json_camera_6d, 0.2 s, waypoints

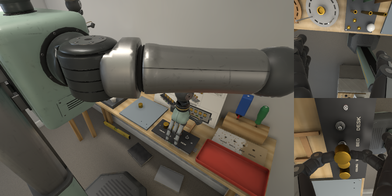R 164 159 748, 6 79 61, -64 50 -58, 23, tips 0 -22 128, 23 78 145, 0 18 130, -23 78 145. L -367 -301 923, 6 79 61, 77 36 -54, 126, tips 0 76 145, 23 -74 147, 0 -74 147, -23 -74 147. Base. Camera 654, -6 -79 -61
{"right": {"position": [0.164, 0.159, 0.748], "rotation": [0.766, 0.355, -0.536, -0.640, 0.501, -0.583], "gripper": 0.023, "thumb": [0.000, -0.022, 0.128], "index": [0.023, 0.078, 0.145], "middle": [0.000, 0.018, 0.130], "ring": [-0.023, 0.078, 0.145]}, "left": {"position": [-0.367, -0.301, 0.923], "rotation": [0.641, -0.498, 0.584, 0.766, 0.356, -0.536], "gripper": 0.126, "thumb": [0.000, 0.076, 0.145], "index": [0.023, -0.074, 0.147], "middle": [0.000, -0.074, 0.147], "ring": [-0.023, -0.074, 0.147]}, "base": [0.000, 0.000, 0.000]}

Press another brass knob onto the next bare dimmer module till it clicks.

{"right": {"position": [0.164, 0.160, 0.749], "rotation": [0.766, 0.354, -0.537, -0.640, 0.501, -0.582], "gripper": 0.008, "thumb": [0.000, -0.015, 0.125], "index": [0.023, 0.079, 0.145], "middle": [0.000, 0.006, 0.124], "ring": [-0.023, 0.078, 0.145]}, "left": {"position": [-0.368, -0.301, 0.923], "rotation": [0.641, -0.498, 0.585, 0.766, 0.356, -0.536], "gripper": 0.126, "thumb": [0.000, 0.076, 0.145], "index": [0.023, -0.074, 0.147], "middle": [0.000, -0.074, 0.147], "ring": [-0.023, -0.074, 0.147]}, "base": [0.000, 0.000, 0.000]}
